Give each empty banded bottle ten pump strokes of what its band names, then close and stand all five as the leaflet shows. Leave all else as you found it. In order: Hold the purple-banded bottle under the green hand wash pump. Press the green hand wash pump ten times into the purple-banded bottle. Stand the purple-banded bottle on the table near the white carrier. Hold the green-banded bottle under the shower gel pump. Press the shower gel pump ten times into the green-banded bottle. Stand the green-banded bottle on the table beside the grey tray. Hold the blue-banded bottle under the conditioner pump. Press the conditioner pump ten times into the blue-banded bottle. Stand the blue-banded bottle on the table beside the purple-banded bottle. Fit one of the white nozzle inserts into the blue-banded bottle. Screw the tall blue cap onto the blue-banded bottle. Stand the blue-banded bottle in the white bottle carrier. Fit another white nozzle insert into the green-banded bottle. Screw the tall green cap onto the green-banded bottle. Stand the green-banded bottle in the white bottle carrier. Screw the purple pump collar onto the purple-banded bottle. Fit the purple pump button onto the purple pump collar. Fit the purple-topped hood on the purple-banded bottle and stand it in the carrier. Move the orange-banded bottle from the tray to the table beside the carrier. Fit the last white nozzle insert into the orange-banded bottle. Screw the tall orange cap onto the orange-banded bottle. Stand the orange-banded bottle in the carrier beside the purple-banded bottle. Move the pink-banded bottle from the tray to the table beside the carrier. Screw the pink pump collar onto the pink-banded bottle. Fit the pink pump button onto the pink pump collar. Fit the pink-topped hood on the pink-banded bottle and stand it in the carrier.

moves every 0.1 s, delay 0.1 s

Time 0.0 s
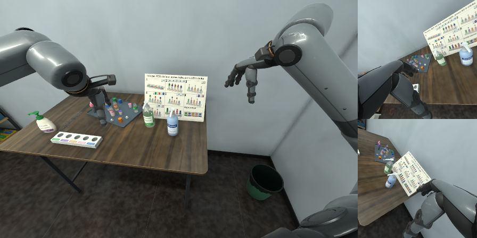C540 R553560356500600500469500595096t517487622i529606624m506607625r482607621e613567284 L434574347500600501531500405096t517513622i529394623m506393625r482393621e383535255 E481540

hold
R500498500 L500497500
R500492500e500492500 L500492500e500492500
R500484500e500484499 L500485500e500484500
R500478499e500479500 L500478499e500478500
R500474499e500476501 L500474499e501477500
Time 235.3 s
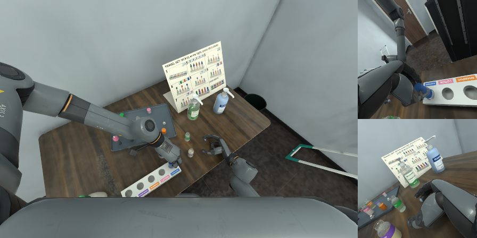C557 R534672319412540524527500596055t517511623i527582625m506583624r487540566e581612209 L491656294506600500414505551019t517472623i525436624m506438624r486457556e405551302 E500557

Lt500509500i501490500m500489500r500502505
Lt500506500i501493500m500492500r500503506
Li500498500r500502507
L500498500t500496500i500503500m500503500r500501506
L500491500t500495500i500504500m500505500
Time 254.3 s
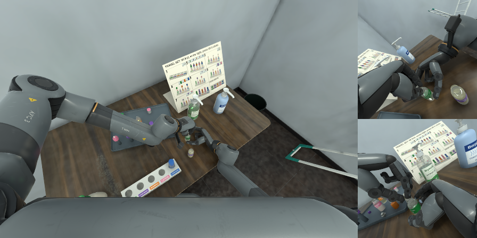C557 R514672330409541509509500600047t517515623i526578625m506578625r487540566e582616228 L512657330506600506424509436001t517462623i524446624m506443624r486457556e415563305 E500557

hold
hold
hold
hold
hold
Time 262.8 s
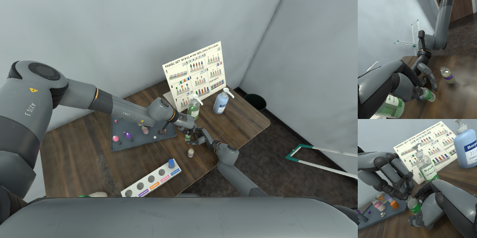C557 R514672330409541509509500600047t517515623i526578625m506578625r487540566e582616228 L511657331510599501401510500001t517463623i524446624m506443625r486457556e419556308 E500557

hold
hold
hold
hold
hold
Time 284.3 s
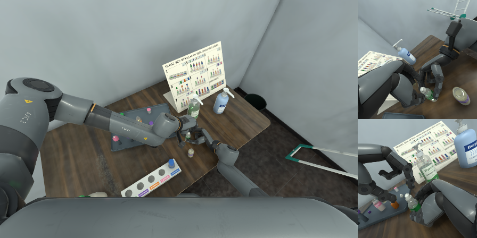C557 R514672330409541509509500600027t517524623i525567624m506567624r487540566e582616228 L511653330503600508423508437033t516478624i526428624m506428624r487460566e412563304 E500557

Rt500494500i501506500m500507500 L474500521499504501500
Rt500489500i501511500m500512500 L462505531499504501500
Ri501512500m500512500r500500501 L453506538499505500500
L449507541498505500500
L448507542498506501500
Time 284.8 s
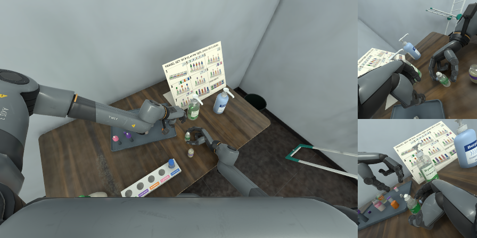C557 R514672330409541509509500600048t517514623i526578624m506579624r487540566e582616228 L495652344503600506419506442034t516478624i526428624m506428624r487460566e405555301 E500557

L449506541499506501500
L448506541499505501500
L446507535499505501500
L445507527499506501500e500507500
L441508517499506501500e495510496
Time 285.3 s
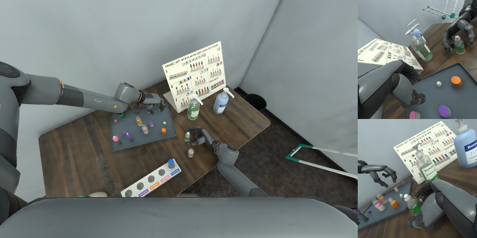C557 R513672330409541509509500600053t516512623i527582624m506582624r487540567e582616228 L466656366502600503413503451034t516478624i526428624m506428624r487460566e405550301 E500557

L436509508498505501500
L436508504499505501500
L436508501499505501500
L439508500499505501500e495522493
L445508500499505501500e500526494
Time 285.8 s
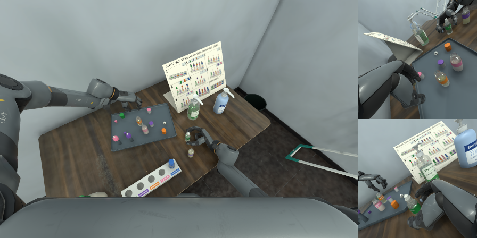C557 R514672330409541509509500600053t516512623i527582624m506582624r487540567e582616228 L432660372501600501408501461034t516478624i526428624m506428624r487460566e401556298 E500557

L460506500499504501500e503524496
L477503500e502518497
R501500500 L490501500
hold
hold
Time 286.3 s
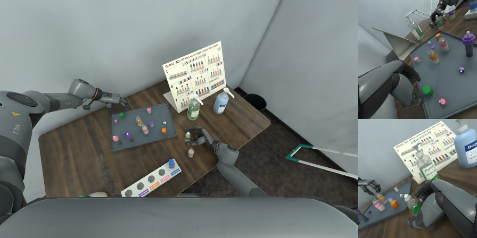C557 R514672330409541509509500600053t516512623i527582624m506582624r487540567e582616228 L413663372500600500406500466034t516478624i526428624m506428624r487460566e401566295 E500557

hold
hold
hold
L499500500
hold
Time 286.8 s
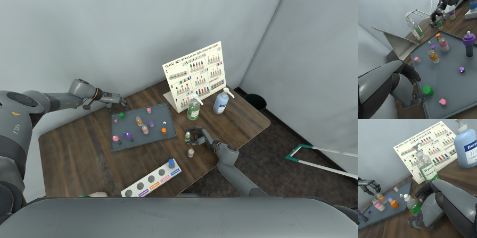C557 R514672330409541509509500600053t516512623i527582624m506582624r487540567e582616228 L413663372500600500406500466034t516478624i526428624m506428624r487460566e401566295 E500557

hold
hold
hold
hold
L502504496
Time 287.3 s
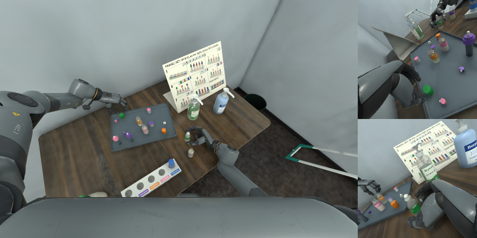C557 R514672330409541509509500600053t516512623i527582624m506582624r487540567e582616228 L413663372500600500406500466034t516478624i526428624m506428624r487460566e402567295 E500557

L503510492
L501515493
L500517496
L501516498
L501512500
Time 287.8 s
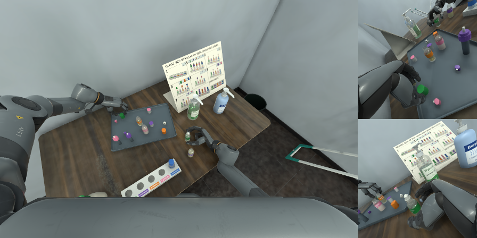C557 R514672330409541509509500600053t516512623i527582624m506582624r487540567e582616228 L413669369500600500406500466034t516478624i526428624m506428624r487460566e402570295 E500557

L500506500
hold
hold
Lt501495500i500501500m500502500
Lt501493500i500503500m500505500
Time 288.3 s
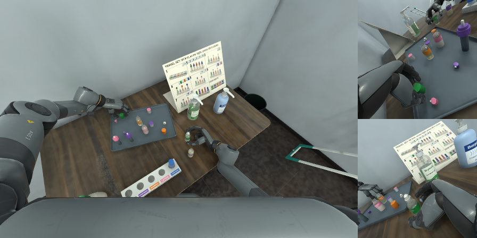C557 R514672330409541509509500600053t516512623i527582624m506582624r487540567e582616228 L413672369500600500406500466034t516478624i526428624m506428624r487460566e404574294 E500557

hold
Lt500495500i500503501m500505500
Lt500496500i500503500m500505500
Lt500496500i500504500m500505500
Lt500501500i500505500m500499500
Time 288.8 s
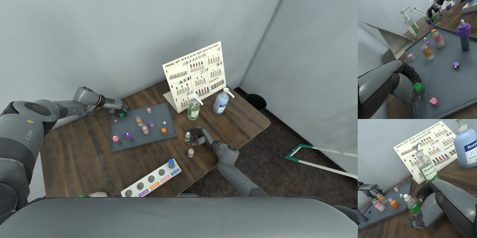C557 R514672330409541509509500600053t516512623i527582624m506582624r487540567e582616228 L413672369500600500406500466021t517471624i525432625m506434625r487460566e404574294 E500557

hold
Li500505500
Lt500498500i500501500m500501500
Lt501487496i500504498m500506498r500500499
Lt502481494i499507497m500509497r500500497
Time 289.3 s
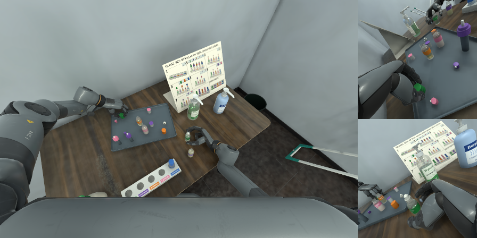C557 R514672330409541509509500600053t516512623i527582624m506582624r487540567e582616228 L413672369500600500406500466020t517472624i525437625m506434625r487460566e404574294 E500557

Lt502481494i499509497
Lt502480494i499511497m500510496r500500497
Lt502477492i499513496m500512495r500500497
Lr500500497
Lr500500497
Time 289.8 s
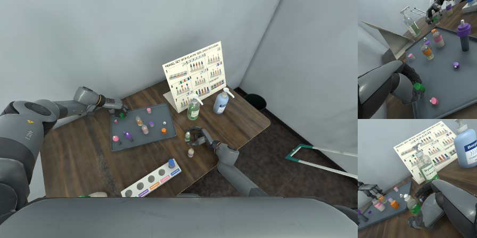C557 R514672330409541509509500600053t516512623i527582624m506582624r487540567e582616228 L413672369500600500406500466015t517468623i525437624m506435624r487460562e404574294 E500557

Lr500500497
hold
hold
Lr500499499
hold
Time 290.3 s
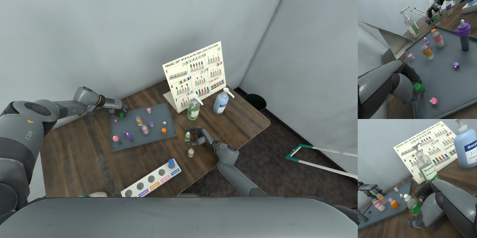C557 R514672330409541509509500600053t516512623i527582624m506582624r487540567e582616228 L413672369500600500406500466015t517468623i525437624m506435624r487460558e404574294 E500557

hold
Lr500499499
hold
hold
hold
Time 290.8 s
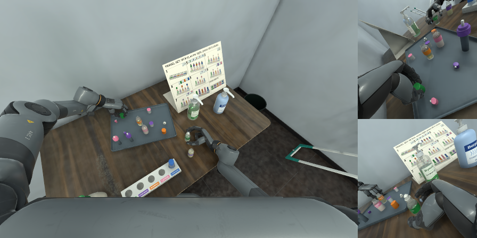C557 R514672330409541509509500600053t516512623i527582624m506582624r487540567e582616228 L413672369500600500406500466015t517468623i525437624m506435624r487458557e404574294 E500557

L500492500
L501485500
L504483501500499500500
L511486500
L526488501500498500500
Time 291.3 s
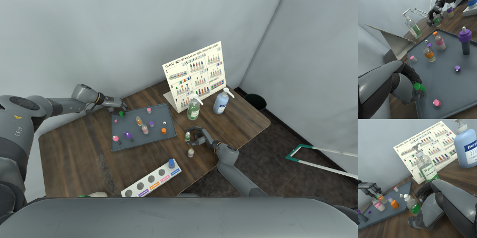C557 R514672330409541509509500600053t516512623i527582624m506582624r487540567e582616228 L414667369500600500406500465015t517468623i525437624m506435624r487458557e401568294 E500557

L541490501500496500500
L553490501500495500500t504476491m500513495r500499500
L560489501500495500500t504473489i499514495m500515494
L563488501500495499500t505470487i499516494m500516493
L562488499500495499500t505468485i499517493m500517492
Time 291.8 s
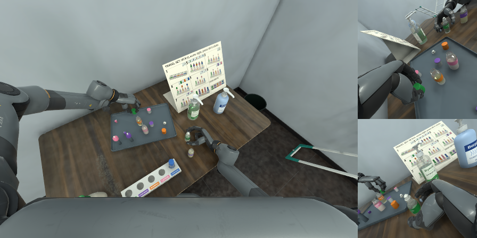C557 R514672330409541509509500600053t516512623i527582624m506582624r487540567e582616228 L438661370499600500409500459014t517468623i525438624m506436624r486457557e400557297 E500557

L559488493500495500500
L557489485500495500500
L555489476500495500500
L552490468500495500500
L550490464500495500500
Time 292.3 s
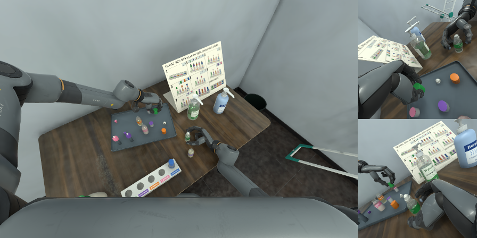C557 R514672330409541509509500600053t516512623i527582624m506582624r487540567e582616228 L470655363500600500413500450014t517467623i525438624m506435624r486457557e406549302 E500557

L549490462500495500500
L550490462500495499500
L549491462500495500500
L546491464500495500500e524498510
L542493467500496500500
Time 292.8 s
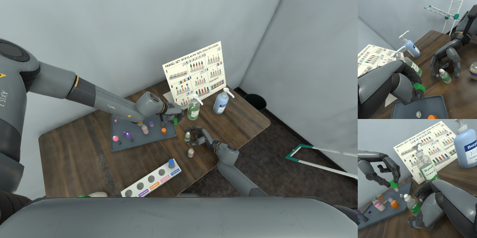C557 R514672330409541509509500600053t516512623i527582624m506582624r487540567e582616228 L498649342500600500419500441014t517467623i525438624m506435624r486457557e415542307 E500557

L531496475500497500500
L518500486500498500500
L508506494500499500500
L502511498500499500500t504475490i499513495m500514493r500500499
L500508500t504479492i499511496m500513494
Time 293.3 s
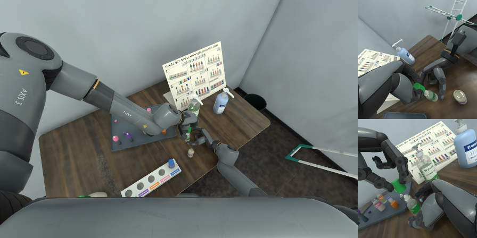C557 R514672330409541509509500600053t516512623i527582624m506582624r487540567e581616228 L512649330500600500422499437014t517467623i525438624m506435624r486457557e423544310 E500557

hold
Lm500512495
hold
hold
L500500500
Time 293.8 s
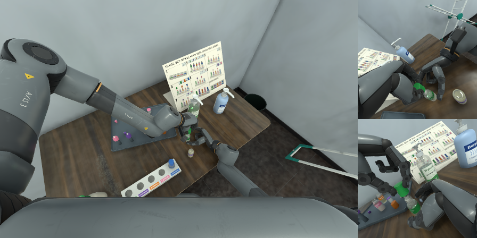C557 R514672330409541509509500600053t516512623i527582624m506582624r487540567e582616228 L512651330500600500423500436014t518468623i525437624m506436624r486457556e424546310 E500557

hold
Lt501478492i499512496
hold
hold
hold
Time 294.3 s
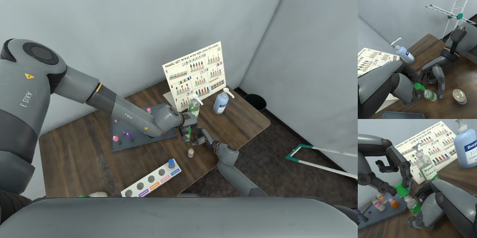C557 R514672330409541509509500600053t516512623i527582624m506582624r487540567e582616228 L512651330500600500423500436014t518468623i525438624m506436624r486457556e424546310 E500557

hold
R499500500t500502500i500499500m500499500 L498503500500500499500
R498500500t500506500i499495500m500495500 L497507499499500498500
L498509499
Rt500505500i500495500m500495500 L499510500
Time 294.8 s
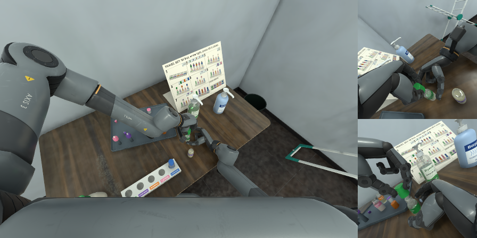C557 R513672330409541509509500600050t517514623i527580624m506580624r487540567e581616228 L512652330501600499423500436015t517468623i525438624m506436624r486457556e422548310 E500557

Rt500503500i500496500m500496500 L500510500500500499500
Rt500503500i500496500m500496500 L501509500
Rt500503500i500496500m500496500 L499508499t502476491i499512496m500512495
Rt500503500i500496500m500496500 Lt502472488i499513495m500514494e503501501
Rt500503500i500496500m500496500 Lt503469486i499514495m500515493
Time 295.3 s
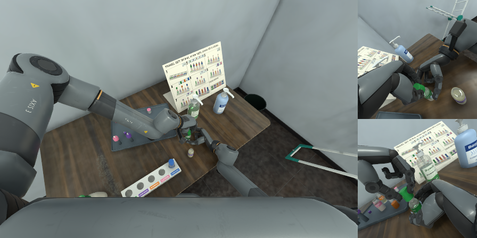C557 R513672330409541509509500600037t517520623i526573624m506573624r487540567e581616229 L512656331503600499423502436014t517468623i525438624m506436624r486457556e421553310 E500557

Rt500503500i500496500m500496500 Lt503470487
Rt500503500i500496500m500496500 Lt504470487i499515495
Rt500504500i500496500m500496500 Lt504469486i499516494m500517492
Rt500499500i500496500m500496500
Ri500499500m500496500 L500502501500507500500
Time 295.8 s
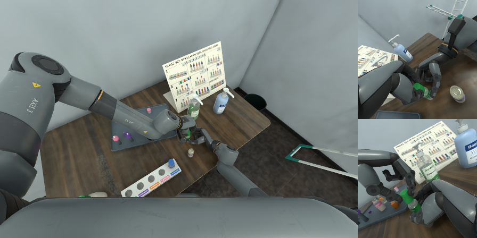C557 R513672330409541509509500600027t516524623i525567624m506567624r487540567e581616229 L512657330502600499423501436014t517468623i525438624m506436624r486457556e422553310 E500557

Rt501509498i500498499m500497499r500500499 L499502501500519500500
Rt502523494i499491497m500492496r500500497 L498501501500532500500
R499500500t504534488i499485495m500486493 L498502502500543500500
Rt504533488i499484495m500484493r500500497 L498502502499548500500
Rt504533487i499482494m500483493r500500497 L498502502499549501500
